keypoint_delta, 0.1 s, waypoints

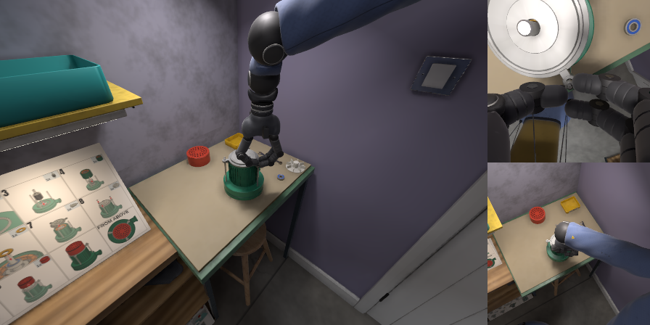R 49 372 493, 0 100 0, 98 0 21, 0, tips 0 -12 158, 15 13 161, -15 7 158. Base. Head -8 36. Camera 535, 0 59 80, 100 0 0

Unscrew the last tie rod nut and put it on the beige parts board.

R502500500497500494502500507t500504498i500493497m500501500 B500500500 E500500
